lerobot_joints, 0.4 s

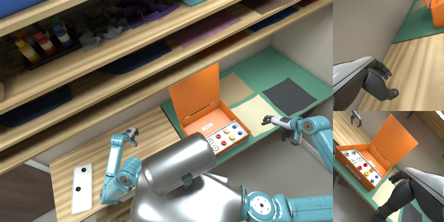R joints 90 77 -76 106 105 -63 -24, 471 -327 262, 0 0 -100, 63 78 0, 96, tips 15 -12 123, 21 106 124, 4 106 125. L joints -21 30 35 130 39 -76 7, 334 446 86, 0 0 -100, -98 -19 0, 40, tips 15 -19 124, 21 -74 125, 4 -75 125. Torso joints 307. Base. Camera -56 -77 1178, 48 29 -83, 29 -94 -16
{"right_j1.pos": 89.9, "right_j2.pos": 76.7, "right_j3.pos": -75.5, "right_j4.pos": 105.9, "right_j5.pos": 105.2, "right_j6.pos": -63.3, "right_j7.pos": -24.5, "right_grip.pos": 100, "right_thumb_x.pos": 15.0, "right_thumb_y.pos": -12.0, "right_thumb_z.pos": 123.1, "right_index_x.pos": 21.2, "right_index_y.pos": 105.6, "right_index_z.pos": 124.3, "right_middle_x.pos": 4.0, "right_middle_y.pos": 106.3, "right_middle_z.pos": 125.3, "left_j1.pos": -21.4, "left_j2.pos": 30.3, "left_j3.pos": 35.1, "left_j4.pos": 130.2, "left_j5.pos": 39.2, "left_j6.pos": -75.9, "left_j7.pos": 7.1, "left_grip.pos": 42, "left_thumb_x.pos": 15.0, "left_thumb_y.pos": -19.3, "left_thumb_z.pos": 124.3, "left_index_x.pos": 21.1, "left_index_y.pos": -74.5, "left_index_z.pos": 125.2, "left_middle_x.pos": 4.3, "left_middle_y.pos": -74.5, "left_middle_z.pos": 125.1, "t1.pos": 306.9, "forward.pos": 0.0, "left.pos": 0.0, "turn_left.pos": 0.0}

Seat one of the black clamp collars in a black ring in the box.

{"right_j1.pos": 89.9, "right_j2.pos": 76.7, "right_j3.pos": -75.6, "right_j4.pos": 105.9, "right_j5.pos": 105.2, "right_j6.pos": -63.3, "right_j7.pos": -24.4, "right_grip.pos": 100, "right_thumb_x.pos": 15.0, "right_thumb_y.pos": -12.0, "right_thumb_z.pos": 123.1, "right_index_x.pos": 21.2, "right_index_y.pos": 105.6, "right_index_z.pos": 124.3, "right_middle_x.pos": 4.0, "right_middle_y.pos": 106.3, "right_middle_z.pos": 125.3, "left_j1.pos": -31.8, "left_j2.pos": 24.1, "left_j3.pos": 50.2, "left_j4.pos": 128.3, "left_j5.pos": 44.1, "left_j6.pos": -71.5, "left_j7.pos": 3.2, "left_grip.pos": 42, "left_thumb_x.pos": 15.1, "left_thumb_y.pos": -19.3, "left_thumb_z.pos": 124.3, "left_index_x.pos": 21.0, "left_index_y.pos": -74.3, "left_index_z.pos": 125.2, "left_middle_x.pos": 4.4, "left_middle_y.pos": -74.6, "left_middle_z.pos": 125.0, "t1.pos": 306.9, "forward.pos": 0.0, "left.pos": 0.0, "turn_left.pos": 0.0}
